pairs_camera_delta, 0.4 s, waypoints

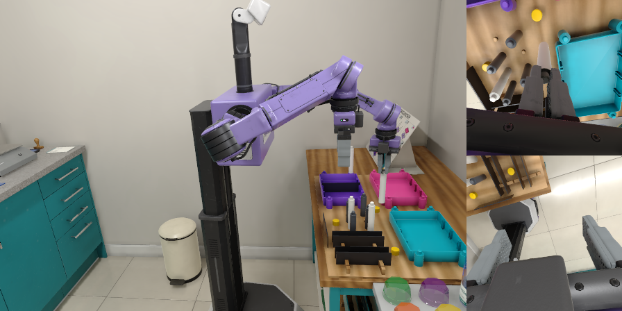R 291 -2 925, 9 94 34, -25 35 -90, 94. L 543 51 1261, 9 94 33, 85 10 -51, 11. Base. Camera 1550, -9 -94 -33

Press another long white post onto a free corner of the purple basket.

R: position x=+1 y=-1 z=+1 rotation rx=-0.4 ry=+0.1 rz=+0.1 | L: position x=+1 y=+0 z=+3 rotation rx=+0.2 ry=-0.3 rz=+0.4 grip=-11 | base forward=+0 left=+0 turn_left=+11.7
